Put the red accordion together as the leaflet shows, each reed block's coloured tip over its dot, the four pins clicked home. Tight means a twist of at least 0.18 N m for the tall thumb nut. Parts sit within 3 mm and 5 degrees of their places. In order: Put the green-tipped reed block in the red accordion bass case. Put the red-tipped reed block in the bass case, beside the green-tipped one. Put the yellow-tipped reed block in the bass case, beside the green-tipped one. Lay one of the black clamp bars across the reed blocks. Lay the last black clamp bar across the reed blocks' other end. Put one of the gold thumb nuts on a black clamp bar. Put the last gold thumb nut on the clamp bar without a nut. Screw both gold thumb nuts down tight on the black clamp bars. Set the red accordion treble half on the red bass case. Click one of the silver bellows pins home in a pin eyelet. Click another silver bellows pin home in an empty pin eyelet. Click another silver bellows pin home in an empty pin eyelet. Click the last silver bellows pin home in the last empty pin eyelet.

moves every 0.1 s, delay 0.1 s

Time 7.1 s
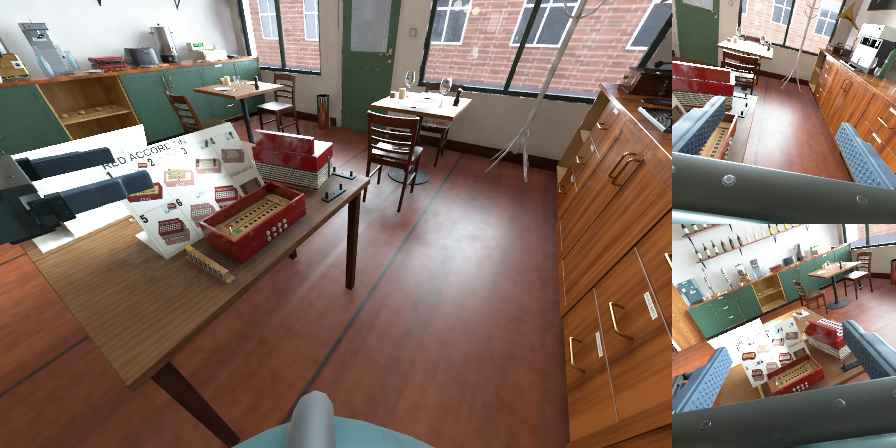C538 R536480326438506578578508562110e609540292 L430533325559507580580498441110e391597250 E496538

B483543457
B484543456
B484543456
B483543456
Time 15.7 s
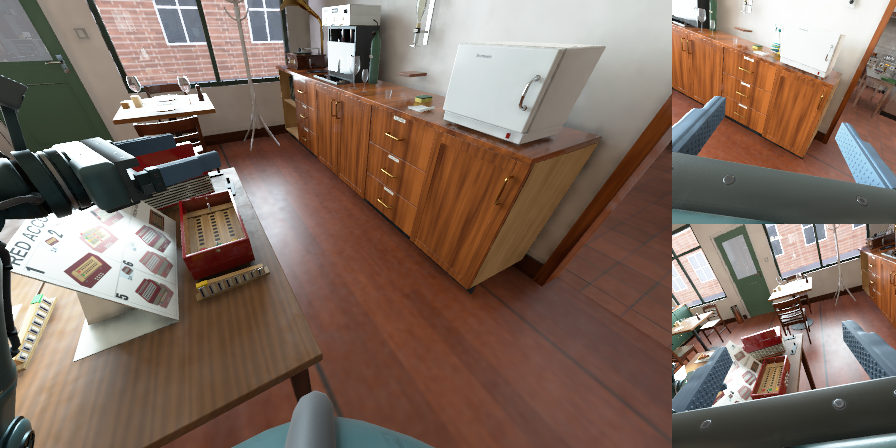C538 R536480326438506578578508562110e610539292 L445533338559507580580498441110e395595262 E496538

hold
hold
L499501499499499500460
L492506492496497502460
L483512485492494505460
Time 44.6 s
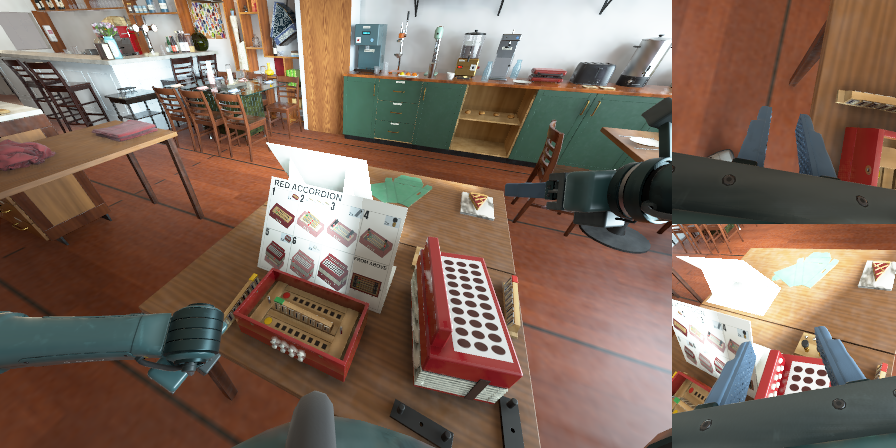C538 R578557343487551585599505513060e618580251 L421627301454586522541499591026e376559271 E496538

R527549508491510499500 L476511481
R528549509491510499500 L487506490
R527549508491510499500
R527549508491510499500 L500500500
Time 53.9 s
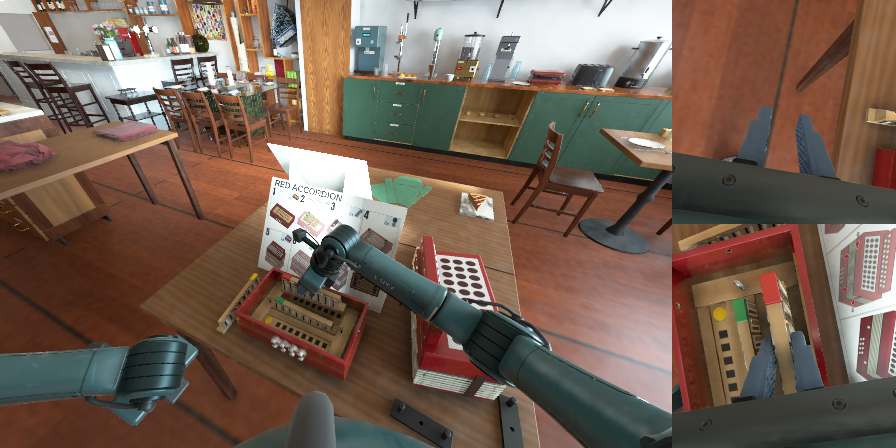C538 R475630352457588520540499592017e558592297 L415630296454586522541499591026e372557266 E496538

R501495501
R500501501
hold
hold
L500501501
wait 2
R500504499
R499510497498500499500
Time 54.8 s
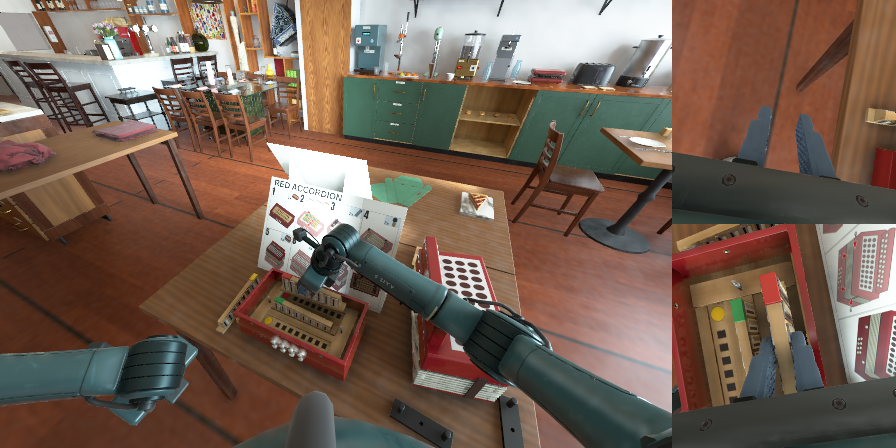C538 R475629352457588519540499592017e558592296 L414630296454586522541499591026e372557265 E496538

R499514496
R498517495498500499500
R498516495
R500500501500500500500
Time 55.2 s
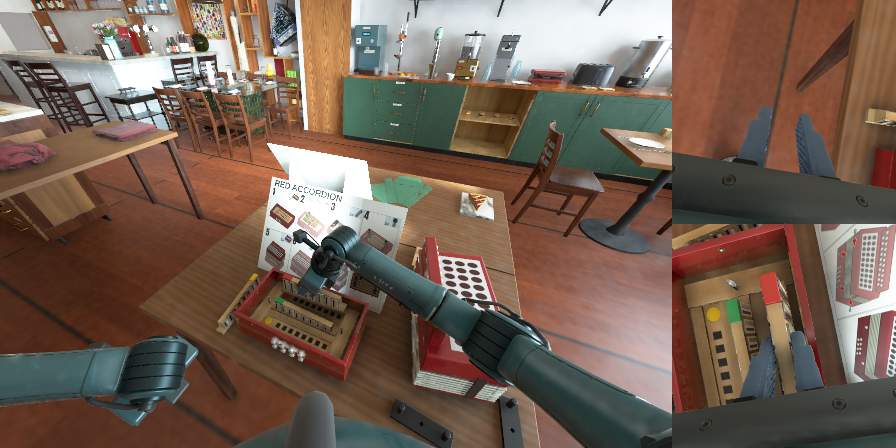C538 R475631353458589520540499592017e558592296 L414630296454586522541499591026e372558265 E496538

hold
R500501500
hold
hold
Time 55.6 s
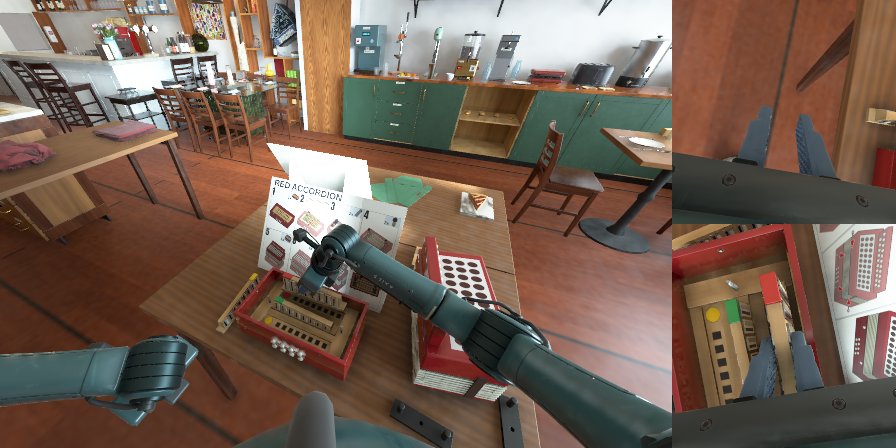C538 R475630353458588520540498592017e558592297 L414630296454586522541499591026e372557265 E496538

R500498500
R500494500
R499491501
R500490500
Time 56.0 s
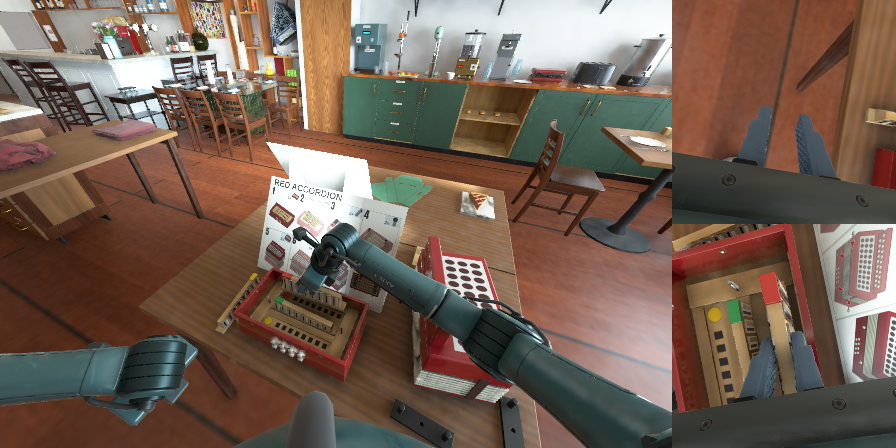C538 R475629352458589519540499592017e558591296 L414630296454586521541500591026e372557264 E496538

R500493499
R500497500
hold
hold
R499509496499500500500
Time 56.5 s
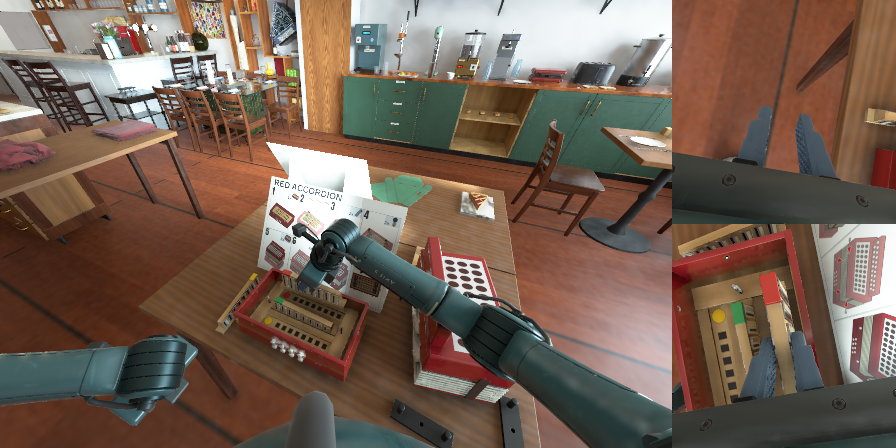C538 R475627352458589520540499592017e558590297 L414630296454586521541499591026e372557264 E496538

R499517493498500499500
R499519494
R499514498
R498513497
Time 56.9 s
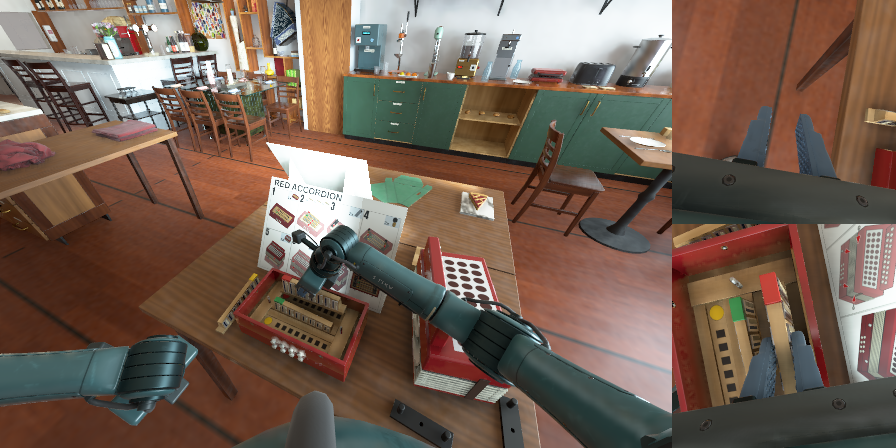C538 R475632352459589519540499592017e557592296 L414630296454586521541499591026e372557265 E496538

R497512496
R502500500500500500500
hold
R502500499499500500500
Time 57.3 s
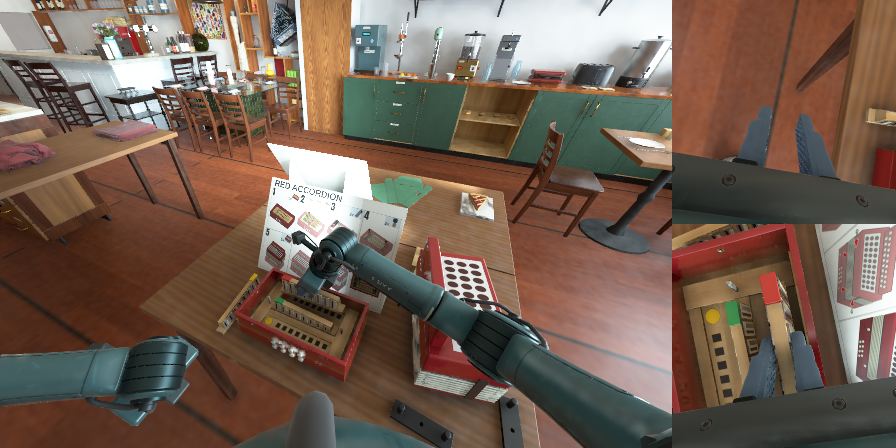C538 R474632353458589520540498591017e557592296 L415631296454586521541499591026e372558265 E496538

hold
hold
R500501501500500500500e502496503
Re505492506
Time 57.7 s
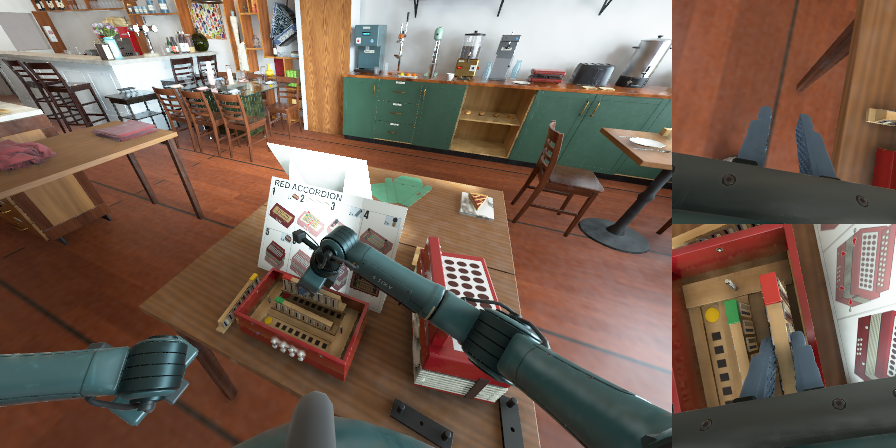C538 R475632353458589520540499591017e558591297 L414630296454586521541499591026e372557265 E496538

Re507489508
hold
hold
hold
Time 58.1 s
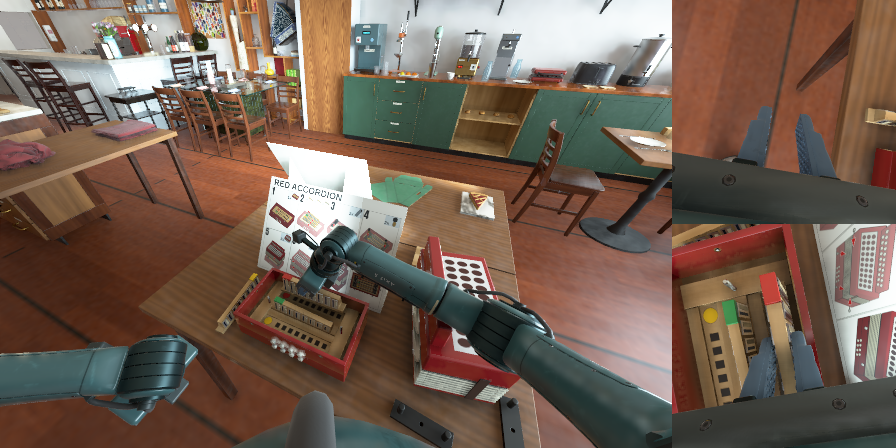C538 R475632353458589520540498591017e559588298 L414630296454586521541499591026e372557264 E496538

hold
L500500500
R500497500
R500494500
R500491500
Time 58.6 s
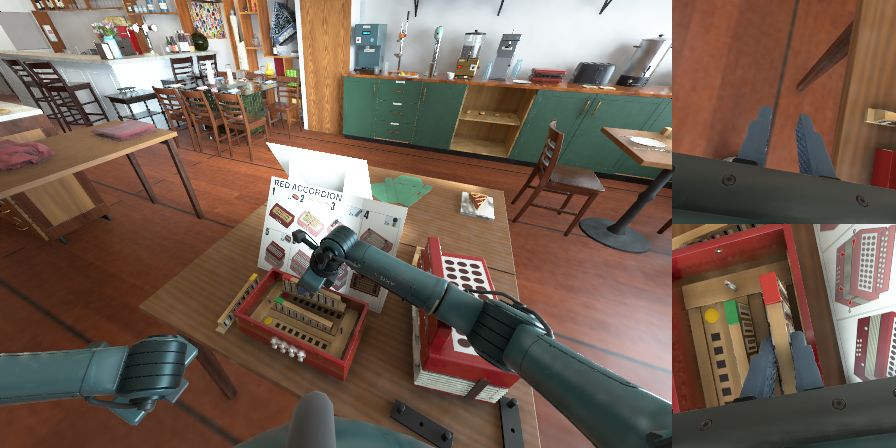C538 R475631353458589520540498591017e559588299 L414630296454586521541499591026e372557264 E496538

R501490500
R501492500
R500496500
hold
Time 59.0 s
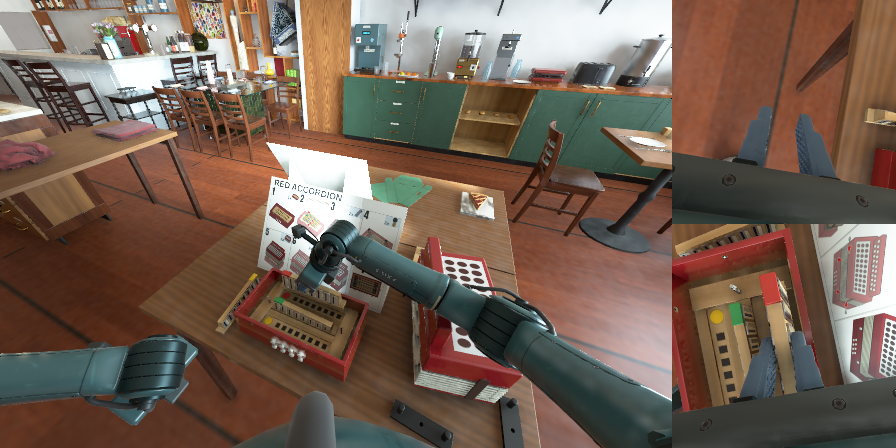C538 R475628353458589520540498591017e560587299 L414630296454586521541499591026e372557264 E496538

hold
hold
R500507496499500500500
R500514492499499499500
R500517493499499499500
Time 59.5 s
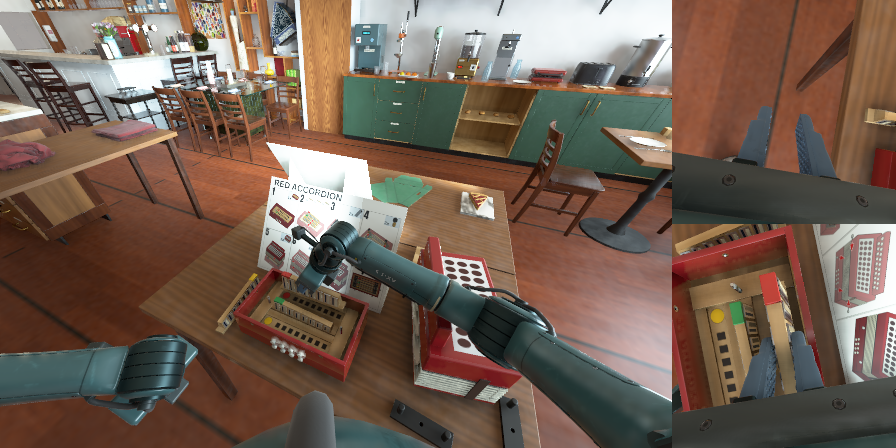C538 R475631351459589519540499592017e560588298 L414630296454586521541499591026e372557264 E496538

R500513498
R499508500
R497503501
hold
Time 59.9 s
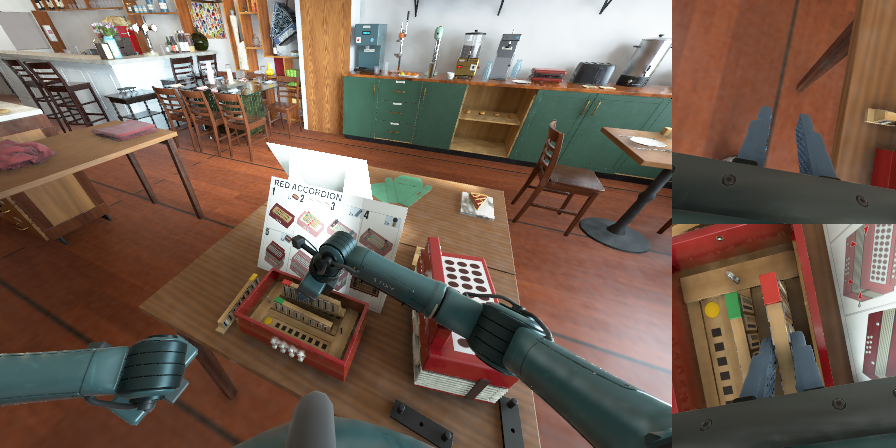C538 R474635351459589518540499592017e559589298 L414630296454586521541499591026e372557264 E496538

hold
R500501500501500502500
R501503500501500504500
R501504500501500504500
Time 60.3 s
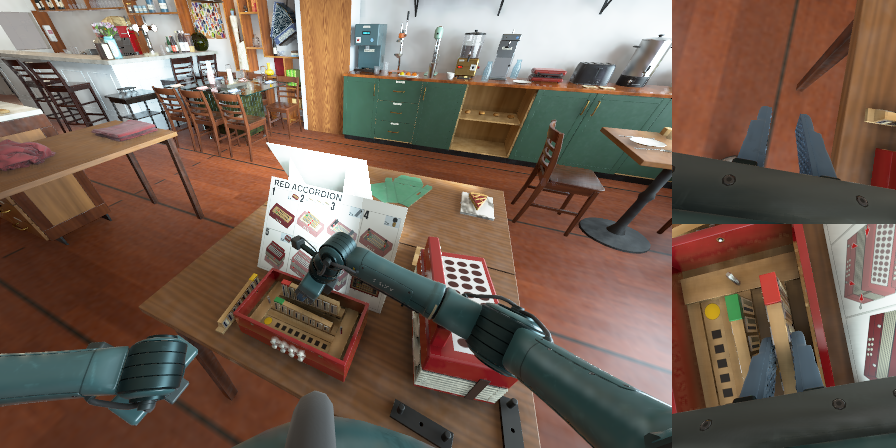C538 R474635351457588519540499592017e560590297 L414630296454586521541499591026e372557265 E496538

R501506499501500503500
R501507499
R501500501500500500500
hold
hold
